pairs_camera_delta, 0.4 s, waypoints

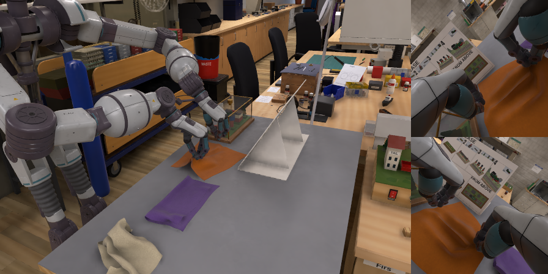R -33 65 1227, 5 88 47, 96 8 -25, 0, tips 19 52 151, 30 61 154, 6 62 152. L 54 -7 1365, 15 83 53, -82 -20 54, 0, tips 21 -52 153, 30 -66 155, 6 -62 154. Base. Camera 1506, -3 -90 -44

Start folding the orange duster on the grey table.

R: position x=-2 y=-2 z=-2 rotation rx=+0.1 ry=-0.1 rz=+0.2 grip=+1 thumb thumb_x=+4 thumb_y=+13 thumb_z=-5 index index_x=-1 index_y=-11 index_z=-5 middle middle_x=+0 middle_y=-1 middle_z=-1 | L: position x=-2 y=-3 z=-2 rotation rx=+0.1 ry=-0.1 rz=+0.2 thumb thumb_x=+0 thumb_y=-1 thumb_z=-1 index index_x=+0 index_y=+2 index_z=-1 middle middle_x=+0 middle_y=-1 middle_z=+0 | base forward=+0 left=+0 turn_left=+0.0
